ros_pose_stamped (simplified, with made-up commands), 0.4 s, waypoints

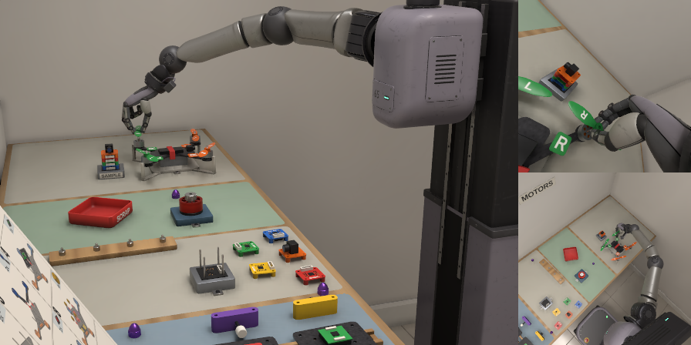R 519 -578 88, 0 0 -100, 97 -26 0, 8, tips 13 28 104, 20 48 105, 5 49 105, -8 37 47. Base. Camera 725 1150 523, -28 -91 -31, -96 30 -1
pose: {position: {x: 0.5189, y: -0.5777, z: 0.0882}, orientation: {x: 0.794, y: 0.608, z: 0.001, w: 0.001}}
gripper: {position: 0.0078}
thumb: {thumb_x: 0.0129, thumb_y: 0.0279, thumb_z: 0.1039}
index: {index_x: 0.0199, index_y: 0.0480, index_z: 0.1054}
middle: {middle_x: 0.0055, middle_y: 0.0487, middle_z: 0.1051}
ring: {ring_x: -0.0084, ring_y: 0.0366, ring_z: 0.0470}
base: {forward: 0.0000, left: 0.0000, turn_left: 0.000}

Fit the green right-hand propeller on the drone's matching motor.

pose: {position: {x: 0.5184, y: -0.5776, z: 0.0809}, orientation: {x: 0.794, y: 0.608, z: 0.001, w: 0.001}}
gripper: {position: 0.0000}
thumb: {thumb_x: 0.0138, thumb_y: 0.0371, thumb_z: 0.1010}
index: {index_x: 0.0192, index_y: 0.0440, index_z: 0.1038}
middle: {middle_x: 0.0049, middle_y: 0.0439, middle_z: 0.1034}
ring: {ring_x: -0.0084, ring_y: 0.0360, ring_z: 0.0476}
